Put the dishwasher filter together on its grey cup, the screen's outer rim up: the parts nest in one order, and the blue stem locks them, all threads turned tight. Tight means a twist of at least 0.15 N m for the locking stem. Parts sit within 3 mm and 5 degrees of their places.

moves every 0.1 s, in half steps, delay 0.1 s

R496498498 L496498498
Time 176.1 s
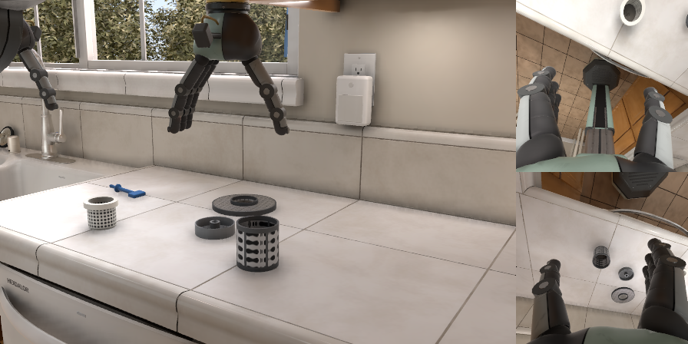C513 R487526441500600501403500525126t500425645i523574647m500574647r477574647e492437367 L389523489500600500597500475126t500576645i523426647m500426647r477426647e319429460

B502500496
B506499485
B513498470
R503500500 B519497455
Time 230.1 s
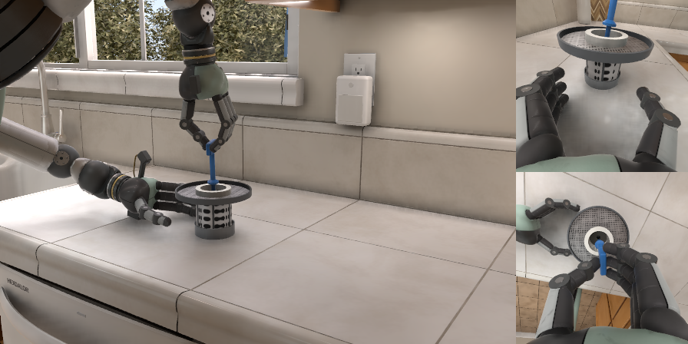C513 R474545506510599507598492480004t500490643i523510645m500512646r477511645e475443427 L459582515588520457456500410108t500564645i523438646m500438647r477438647e328528524

R499526507489500501500e490546541 L552498470t500490500i500509500m500509500r500508500
R500520504493500499500e492538531 L550498471t500489500i500511500m500511500r500510500
R501512502496500500500e493528522 L546498471i500512500m500511500r500511500
L534498478t500494500i500512500m500511500r500511500
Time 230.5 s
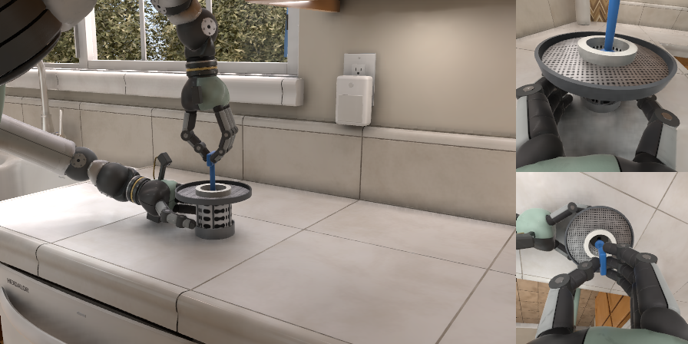C513 R474550508509600499598491481004t500490643i523510645m500512646r477511645e473451435 L471582510588520457456500410089t500554645i523449646m500448647r477447646e337531525

L519498488t500495500i500512500m500512500r500511500
R498498496 L508498494t500494500i500512500m500512500r500512500
Lt500492500i500512500m500512500r500499500
Lt500495500i500505500m500506500
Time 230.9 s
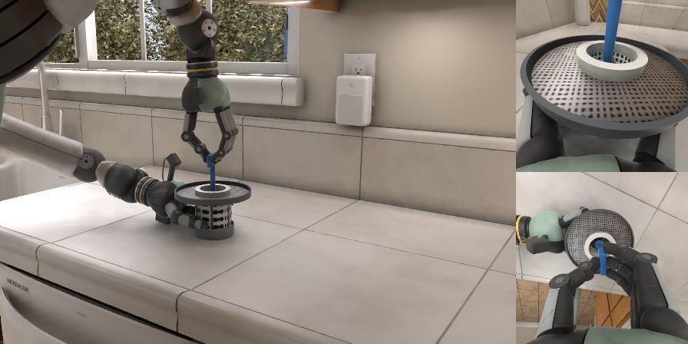C513 R474550508509600499598491481004t500490643i523510645m500512646r477511645e473452435 L475582508588520457456500410070t500549645i523463646m500461647r477459647e341533525

Lt500501500i500500501m500499500r500501500
Lt500491500i500504499m500504499r500508499
Lt500482499i500509499m500508499r500513499
Lt500477498i500512498m500512498r500513499
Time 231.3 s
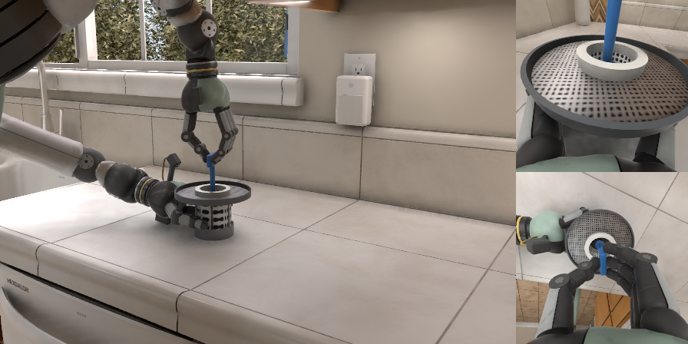C513 R474551508509600499598491481004t500490643i523510645m500512646r477511645e473452436 L475582508588520457456500410068t500548645i523464647m500463646r477459646e341533524

Rt500514493m500488495
Lt500476497i500514498m500514498r500514499
R501502493
R502506490e508512503
R502506490e512518505 Lm500513498
R501508493e508518507
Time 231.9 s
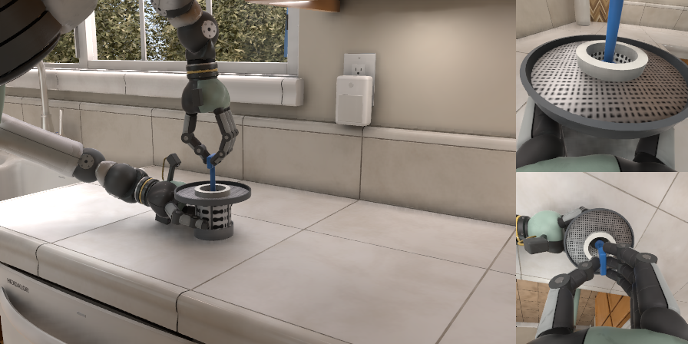C513 R475551507509600499598491481004t500490643i523510645m500512646r477511645e474453435 L475582508588520457456500410065t500547645i523465647m500464646r477460646e341533525

R500508496e504514507
R497508495
R500508496
R500510496
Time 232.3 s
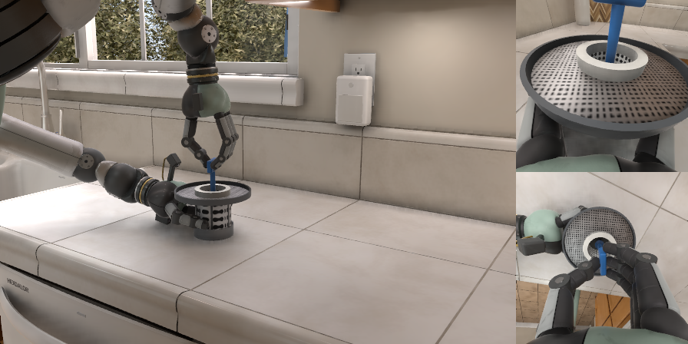C513 R475553507509600499598491480004t500490643i523510645m500512646r477511645e476455436 L475582508588521457456500410065t500547645i523465647m500464646r477460646e341533525

R500510496
R500508496
R501508497
R501510497
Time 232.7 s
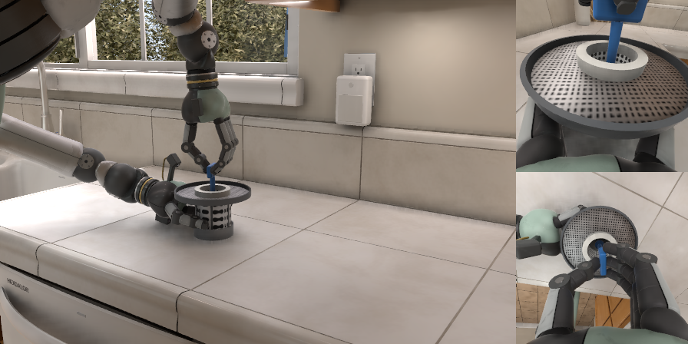C513 R475556507509600499598491480004t500490643i523510645m500512646r477511645e476456436 L475582508588521457456500410065t500547645i523465647m500464646r477460646e341533525

R500510496
R500508496
hold
hold
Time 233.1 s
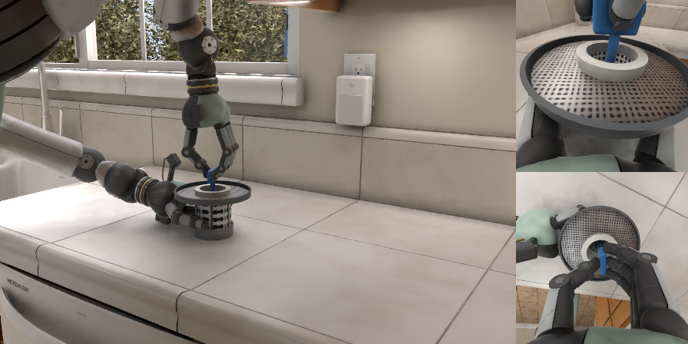C513 R475558507509600499598491481004t500490643i523510645m500512646r477511645e477458436 L475582508588521457456500410065t500547645i523465647m500464646r477460646e341533525

R501500497500524500500
R502500499500552500500
R502500499501580502500
R504500498502602504500
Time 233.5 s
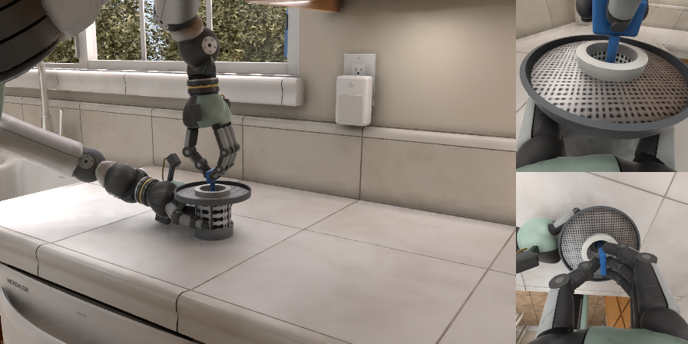C513 R475558507508600497592491463004t500490643i523510645m500512646r477511645e476459437 L475582508588521457456500410065t500547645i523465647m500464646r477460646e341533525

R505500497504614503500
R505500497503616501500e511524503
R504500495503614501500e509514500
R504500495504614500500e515512494
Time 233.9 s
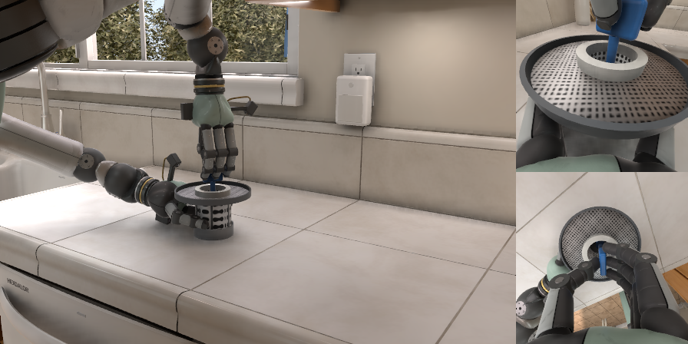C513 R475558507502600495537494407004t500490643i523510645m500512646r477511645e480465438 L475582508588521457456500410065t500547645i523465647m500464646r477460647e341532525

R503500494504610498500
R505500493505612497500e522512491
R505500493504610495500e517510493
R503500492503608496500e511504494
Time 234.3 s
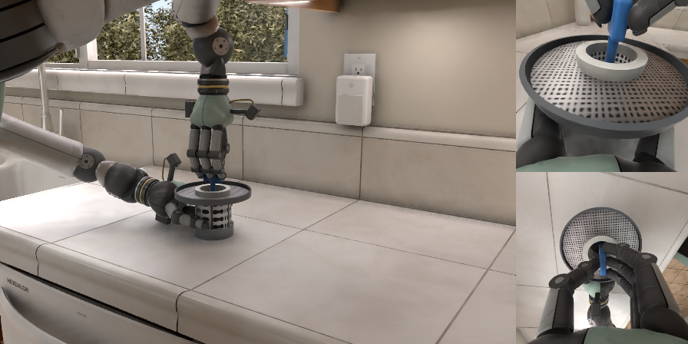C513 R476558506499600497455497411004t500490643i523510645m500512646r477511645e484468436 L475582508588521457456500410065t500547645i523465647m500464647r477460647e341533525

R501500493503610496500e504498495
R503500492503610496500e501494497
R501500493501610497500e499496498
R501500493499614498500e497502504
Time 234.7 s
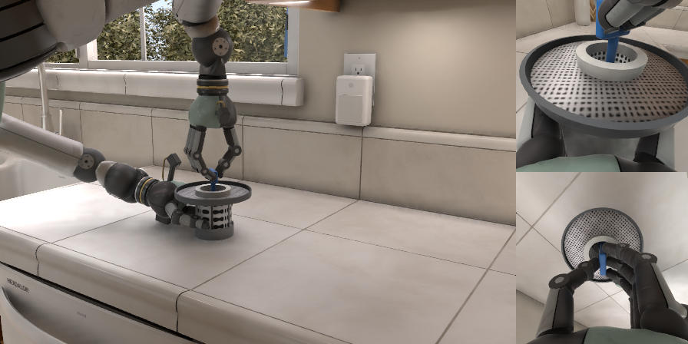C513 R476558506500600500404500472004t500490643i523510645m500512646r477511645e486467434 L475582508588520457456500410065t500547645i523465647m500464647r477460647e341533525

R501500493499616498500e496502505
R499500494499616498500e496500502
R499500494499616498500e498502501
R499500494499616498500e496504505
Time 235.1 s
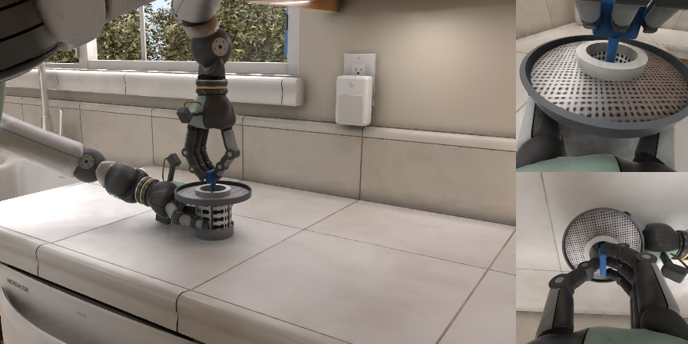C513 R475559505500600500416500554005t500489643i523510645m500512646r477511645e487466434 L475582508588520457456500410065t500547645i523465647m500464647r477460647e341533525

R499500494499614498500e494502505 L499498498
R498500496499612498500e494502505
R498500496499612498500e495506507
R498500496499614498500t500513494i500494498e492502506
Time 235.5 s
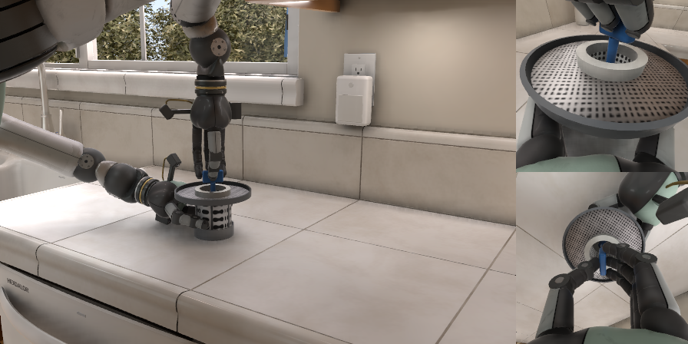C513 R475559506500600500487500599005t500489643i523510645m500512646r477511645e486466434 L475582507588521457456500410065t500547645i523465647m500464647r477460647e341533525

R498500496499604498500t500506498i500497499m500495498r500497499
R498500496499588498500t500499500i500501500m500500501r500501500
R500500496500558500500m500501500e502512504
R500500496500524500500i500501500m500501500
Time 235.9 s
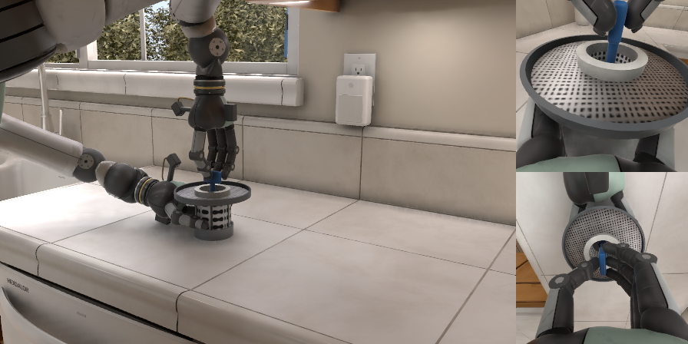C513 R474559506500600500559500580006t500489644i523510645m500512646r477512646e487468435 L474582507588521457456500410065t500547645i523465647m500464647r477460647e341533525

Rt500499500i500501500r500501500
Rt500498500i500502500m500502500r500501500
Rt500493500i500507500m500506500r500506500
Rt500489501i500513501m500511500r500511500
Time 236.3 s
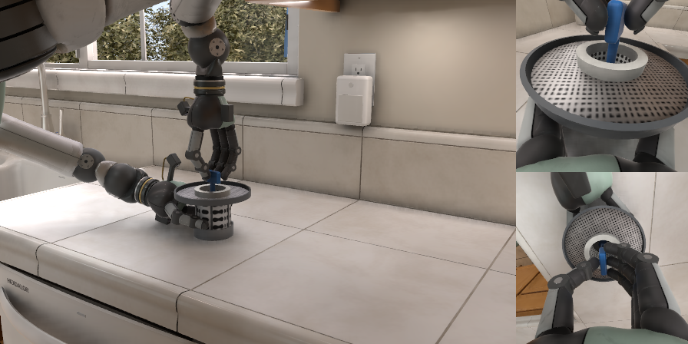C513 R474559506500600499568500574009t500487644i523512645m500514646r477514646e486468435 L474582508588521457456500410065t500547645i523465647m500464647r477460647e341533524

R500496496500488500500t500486501i500517501m500513500r500514500
R500494496500474500500t500485501i500514501m500513500r500513501
R500494496500456500500t500485501i500512501m500512501r500512501
R500498496501438502500
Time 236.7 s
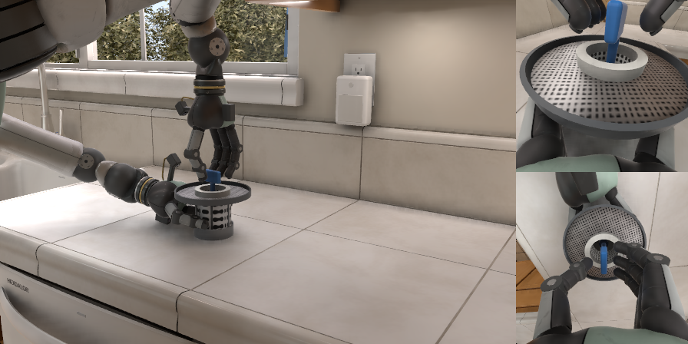C513 R474558506500600499561501580035t500475645i523527646m500527646r477527646e486468435 L475582508588521457456500410065t500547645i523465647m500464647r477460647e341533525

R502498495501418502500i500504500m500504500
R503498494501398502500t500497500e486474499
R502498495501388502500
R502498495501386502500
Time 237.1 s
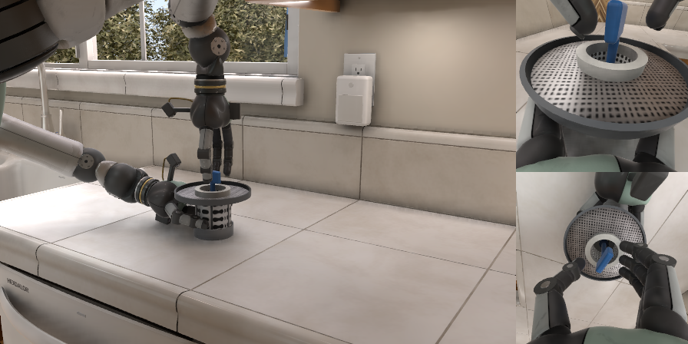C513 R475558505500600499504501600052t500465645i523534647m500534647r477534647e485463434 L475582508588521457456500410065t500547645i523465647m500464647r477460647e341533525

R503500494500384500500e479474502
R504500495500384500500
R505498497501386502500e472474503
R504498498501386502500
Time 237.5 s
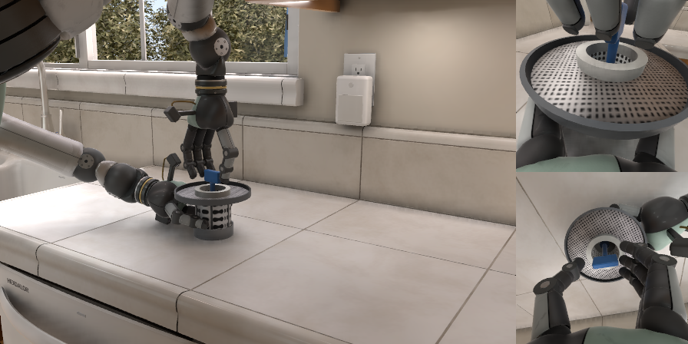C513 R475558505500600499426501568052t500464645i523534646m500534646r477534647e481457434 L474582508588521457456500410065t500547645i523465647m500464647r477460647e341532524

R504498498501386502500
R502498499501388502500e488496507
R502498499501392502500e498506505
R502498499501392502500e499508507
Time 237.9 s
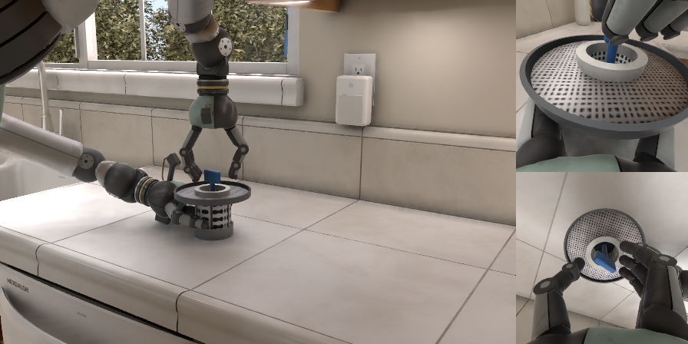C513 R476558506500600500401500488052t500464645i523534646m500534646r477534647e476452434 L474582508588521457456500410065t500547645i523465647m500464647r477460647e341533525

R502498499500388500500e499510507
R499498498500390500500e502514508
R497500499501386502500e502514508
R498498501501384502500e499510507
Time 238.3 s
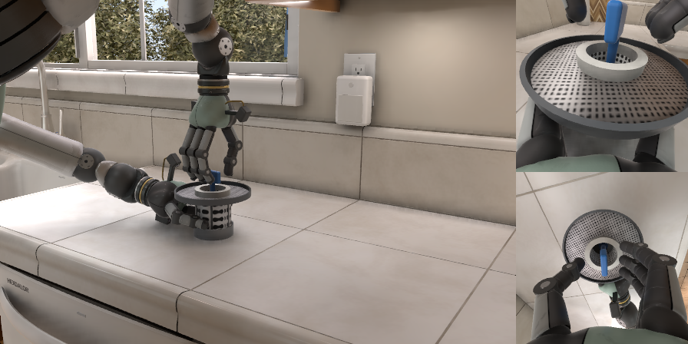C513 R476558506500600499441500419052t500464645i523534646m500534646r477534647e477454434 L474582508588521457456500410065t500547645i523465647m500464647r477460647e341532525

R498498501501384502500e497510508
R497498499501384502500e497508506
R496498497500386500500e498510505
R495498496500386500500t500501500r500499500e498508505
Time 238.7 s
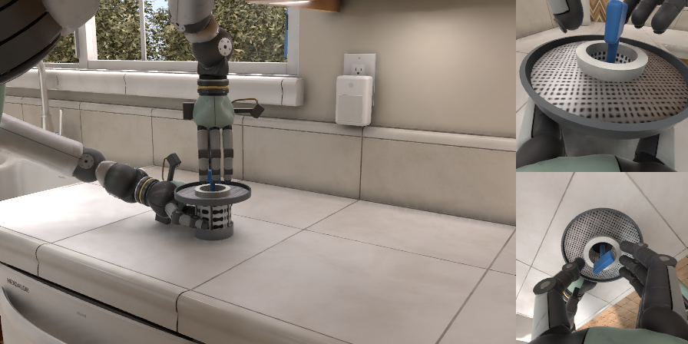C513 R476558507500600500524500403052t500464645i523534646m500534646r477534647e477454435 L475582508588520457456500410065t500547645i523465647m500464647r477460647e341533524

R495500496501386502500t500504500i500496500m500496500r500496500e497504504
R497498495501384502500t500508500i500493500m500493500r500493500e496502505
R497498495501384502500t500511500i500490500m500490500r500490500e500506504
R497502495501384502500t500512500i500489500m500489500r500489500e498504505
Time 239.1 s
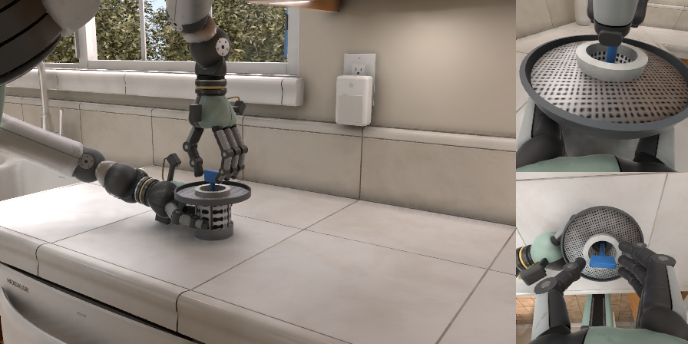C513 R475558507500600500589500455047t500467645i523531647m500531646r477531647e477455435 L475582508588521457456500410065t500547645i523465647m500464647r477460647e341533525

R497502495501396502500t500512500i500488500m500488500r500488500
R498500492500416500500t500513500i500488500m500488500r500488500
R499498494500446500500t500502500i500499500m500499500r500499500
Rt500508497i500496499m500497499r500496499
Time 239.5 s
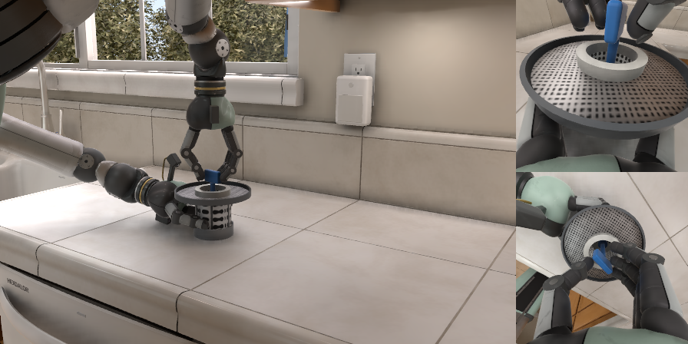C513 R474559506500600500596500530021t500480645i523518647m500518647r477518647e475452435 L475582508588521457456500410065t500547645i523465647m500464647r477460647e341532524

R501498497500496500500t500515494i500492498m500493498r500492497
Rt500522490i500488496m500488496r500487496
Rt500517492
R501498497501516502500t500509496i500497499m500493498r500493498
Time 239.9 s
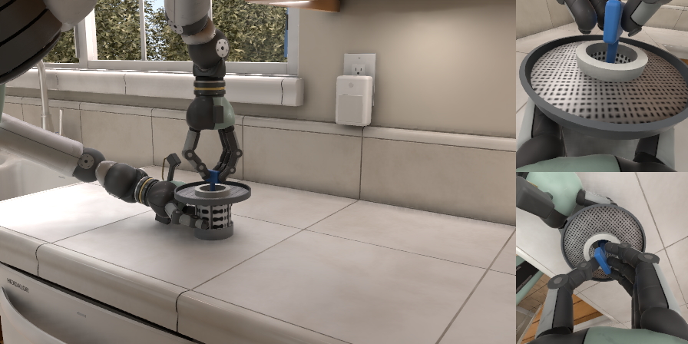C513 R474559506500600499592500539007t500489643i523511645m500514646r477514646e474452435 L475582508588520457456500410065t500547645i523465647m500464647r477460647e341532524

R499496498503538501500m500492498
R500498500502566499500
R500498500500592500500i500499500
R502498499500608500500t500510496i500498500m500492497r500493498
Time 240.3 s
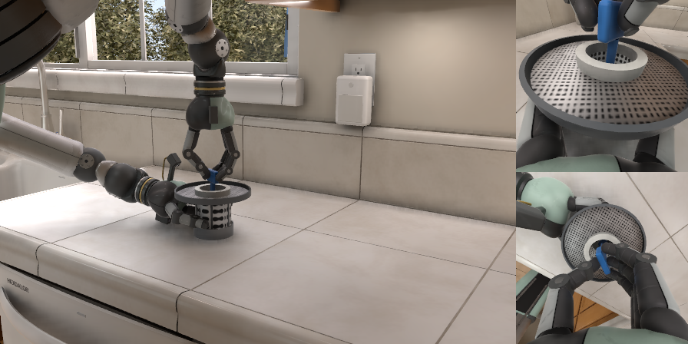C513 R474559507500600500599500513006t500490643i523508644m500514646r477513646e476454434 L475582508588521457456500410065t500547645i523465647m500464647r477460647e341532525

R504498500500612500500t500512494i500497499m500490496r500492497
R504498500500612500500t500514493i500496499m500489496r500491497
R504498498499614498500t500515493
R505498497499614498500t500516493m500489496r500490497
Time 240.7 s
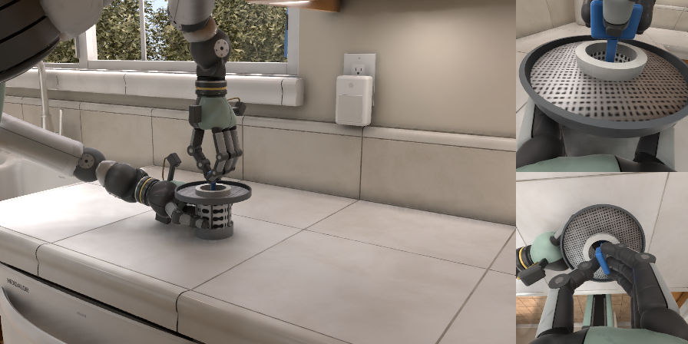C513 R475559507499600500577501436006t500490643i523507644m500514646r477512646e482460435 L475582508588521457456500410065t500547645i523465647m500464647r477460647e341532525

R505498497499612498500m500488496
R504498495500612500500i500495498r500490496
R503498494502612499500t500516492m500487495r500489496e508518503
R503498494501610497500e498502501
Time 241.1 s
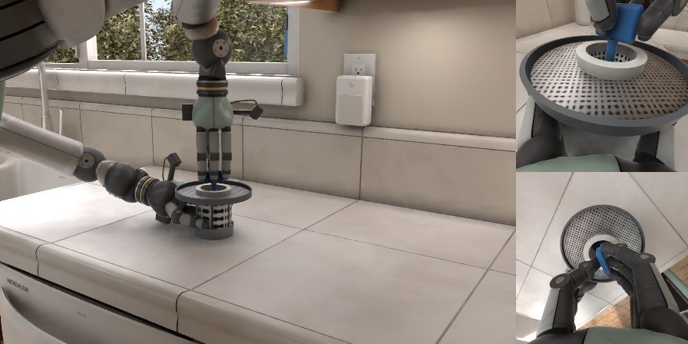C513 R475559507499600500502500400006t500491643i523508645m500514646r477512646e485467435 L475582508588521457456500410065t500547645i523465647m500464647r477460647e341532525

R503498492499612498500e496500502
R503498492500612500500e498504505
R503498492500612500500e501502502
R503498492499612498500e498500501
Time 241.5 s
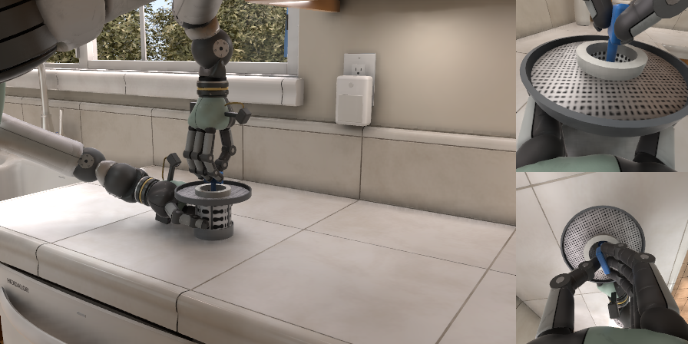C513 R476559506500600500427500431006t500491643i523508645m500514646r477512646e486467434 L475582508588521457456500410065t500547645i523465647m500464647r477460647e341533525

R500498491499612498500e499506503
R498498492499612498500e499506503
R498498492500612500500e497502504
R496498493500612500500e497502504
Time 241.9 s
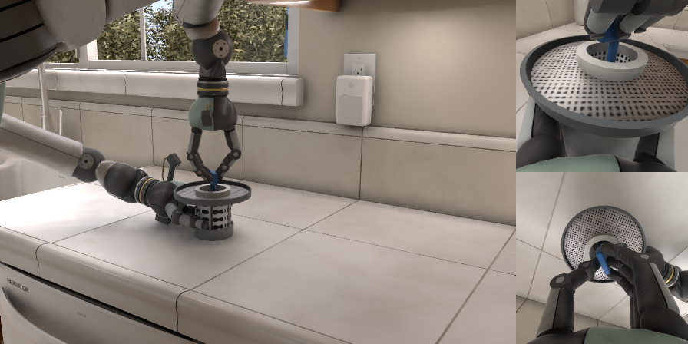C513 R476559506500600500400500508006t500490643i523508645m500514646r477512646e487467434 L475582507588520457456500410065t500547645i523465647m500464647r477460647e341533525

R496498493499610498500e496502505
R495498494499612498500e494500505 Li500514496
R495498494500612500500e494502505
R495498496500612500500e494502505
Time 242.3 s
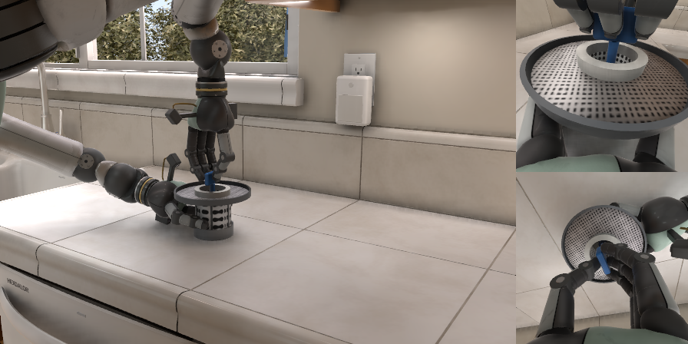C513 R475560505500600500440500580006t500491643i523508645m500514646r477512646e487467434 L475582507588520457456500410065t500547645i523465647m500464647r477460647e341532524

R496498497498612501500e491498505
R495498498500612500500
R495498498500612500500t500515492r500490496e503520505
R497498499500604500500t500507497i500497499m500494498r500495498e499516507
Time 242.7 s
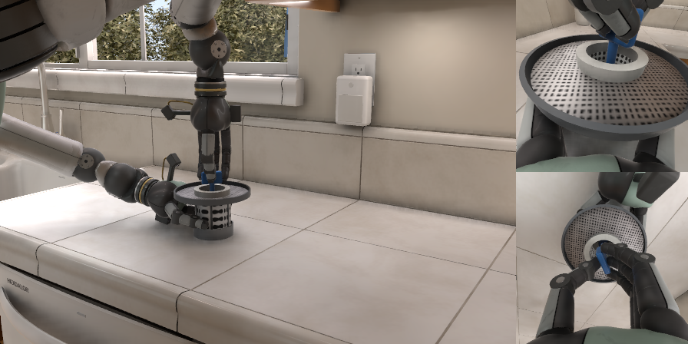C513 R475560506500600500519500598006t500490643i523508645m500514646r477512646e487467434 L474582508588521457456500410065t500547645i523465646m500464647r477460647e341532525

R499498498500588500500t500499500i500501500m500500501r500500501
R497498499500560500500m500501500r500501500
R499498498500526500500
Rt500500499i500502500m500501499r500500499
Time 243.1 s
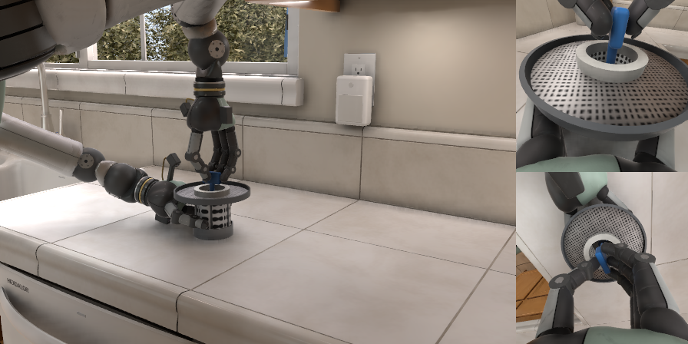C513 R474560506500600500575500566009t500488644i523508645m500515647r477514647e488470435 L474582508588521457456500410065t500547645i523465646m500464647r477460647e341532524

Rt500499499i500502500m500502499r500501499
Rt500494500i500507501m500506500r500505500
Rt500488500i500511501m500509500r500510499
R500498496500492500500t500485501i500514501m500511500r500514499
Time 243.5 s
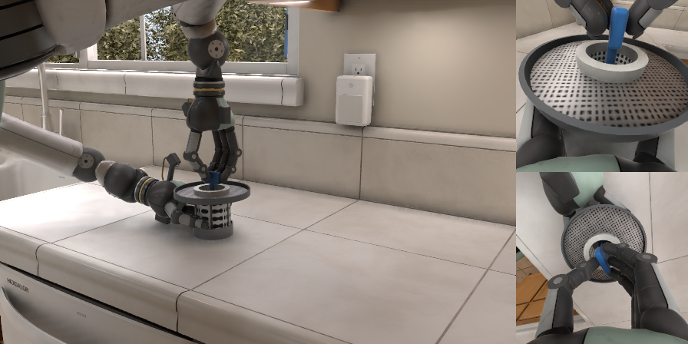C513 R474560506500600500576500565013t500487643i523511645m500517646r477515646e488471435 L474582508588520457456500410065t500547645i523465646m500464647r477460647e341532524

R500496496500480500500t500485501i500515501m500511500r500518499
R502496495500462500500t500487501i500514501m500512500r500513500
R501496493500446500500t500489501i500512501r500508501e491484500
R501498493501428502500r500502501
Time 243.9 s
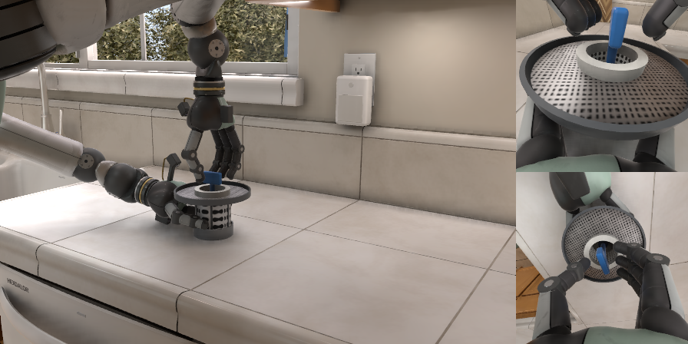C513 R474559506500600500565500576041t500471644i523527646m500530646r477532646e487470435 L474582508588521457456500410065t500547645i523465646m500464647r477460647e341532524

R501498493501410502500i500504500m500501500
R503498494500400500500e485476501
R502498495500396500500
R502498495501394502500
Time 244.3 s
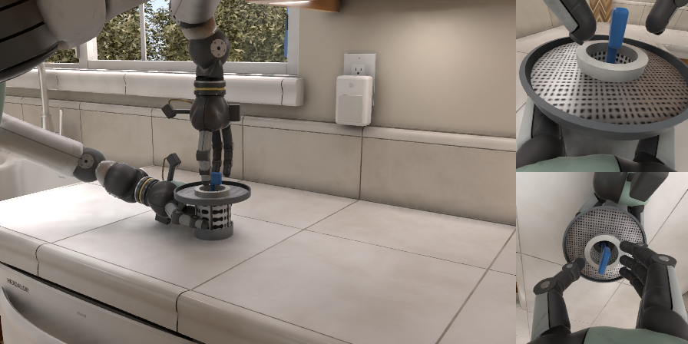C513 R475559505500600500507500600052t500464645i523534647m500534646r477535646e486464434 L475582508588521457456500410065t500547645i523465646m500464647r477460647e341532525

R503500494501394502500e482474500
R504500495500394500500
R503498496500394500500t500501500
R503498496501396502500t500504500i500496500m500497500r500496500e489492501
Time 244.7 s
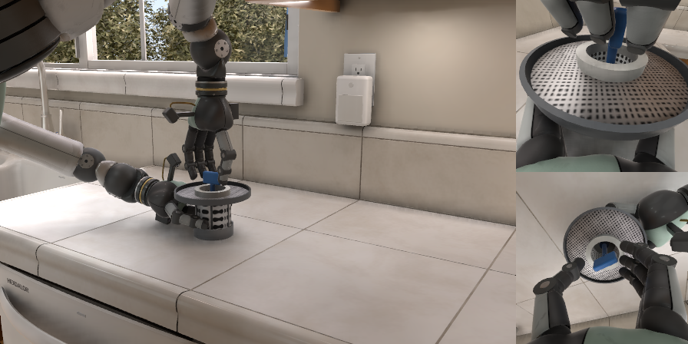C513 R475559505500600500433500574052t500464645i523534647m500534646r477534646e482458434 L475582508588521457456500410065t500547645i523465646m500464647r477460647e341532524

R504498498501394502500t500508500i500493500m500493500r500493500e495500503
R504500500503396501500t500510500i500490500m500490500r500490500e497506506
R503502501502396499500t500512500i500488500m500488500r500489500e498508505
R501502497500406500500t500513500i500488500m500488500r500488500e501512506
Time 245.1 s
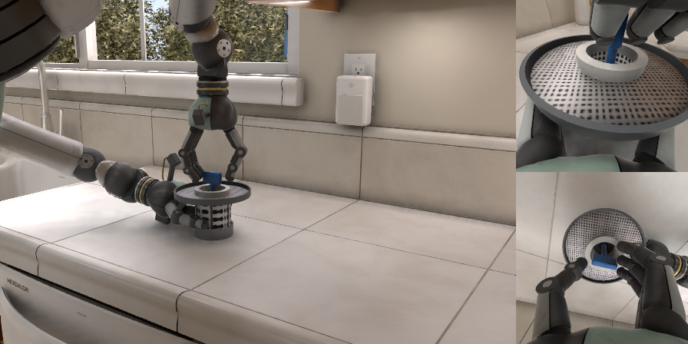C513 R476559506500600500400500504041t500470645i523529647m500529646r477529647e480457434 L475582508588521457456500410065t500547645i523465646m500464647r477460647e341532525

R501500497500422500500t500513500i500488500m500489500r500488500
R501498497500448500500t500503500i500499500m500499500r500499500
Rt500503498i500500499m500501499r500500499
R502500495500496500500t500508495i500498498m500499498r500498498
